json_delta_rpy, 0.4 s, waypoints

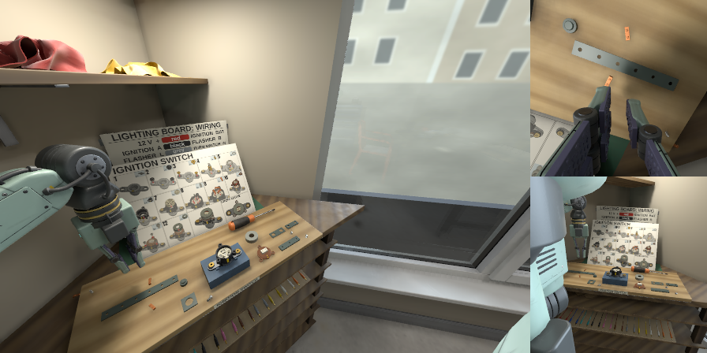R 627 100 116, 0 -1 -100, -44 90 -1, 15. Base. Camera 236 -44 484, 77 -43 -47, -48 -87 0

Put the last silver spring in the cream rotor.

{"arm": {"position": {"x": 35.4, "y": 108.0, "z": -62.2}, "rotation": {"roll": 0.7, "pitch": 0.2, "yaw": 0.0}}, "base": {"forward": -0.1, "left": 0.1, "turn_left": 0.0}}
